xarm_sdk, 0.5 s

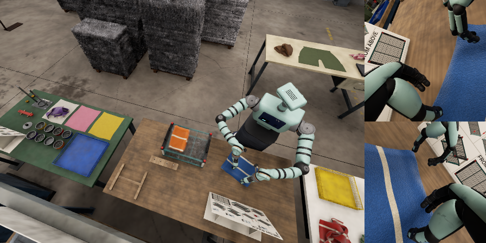R 558 -62 868, -17 -6 -98, 83 54 -17, 41, tips 13 13 104, 17 66 105, 3 66 106. L 622 71 869, -16 5 -99, -84 51 16, 40, tips 13 -13 104, 18 -66 106, 3 -66 105. Base. Camera 1133 -212 2125, -43 -31 -85, -61 79 2
right.set_servo_cartesian([558.2, -62.4, 868.4, -170.1, -2.4, 122.7])
right.set_gripper_position(427)
right.move_thumb(12.7, 12.7, 104.4)
right.move_index(17.5, 65.6, 105.3)
right.move_middle(3.4, 65.9, 105.7)
left.set_servo_cartesian([622.1, 71.2, 868.6, 170.6, -2.5, -121.0])
left.set_gripper_position(423)
left.move_thumb(12.9, -12.9, 104.2)
left.move_index(17.7, -65.7, 105.6)
left.move_middle(3.4, -65.6, 105.4)
base.move(0.0, 0.0, 0.0)

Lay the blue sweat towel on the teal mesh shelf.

right.set_servo_cartesian([526.2, -41.2, 869.7, -172.9, -3.0, 138.0])
right.set_gripper_position(432)
right.move_thumb(12.9, 12.1, 104.6)
right.move_index(18.1, 66.0, 105.8)
right.move_middle(3.3, 65.9, 105.7)
left.set_servo_cartesian([620.6, 53.3, 868.3, 173.3, -2.8, -135.5])
left.move_thumb(13.1, -13.0, 104.2)
left.move_index(17.8, -65.7, 105.6)
left.move_middle(3.5, -65.7, 105.3)
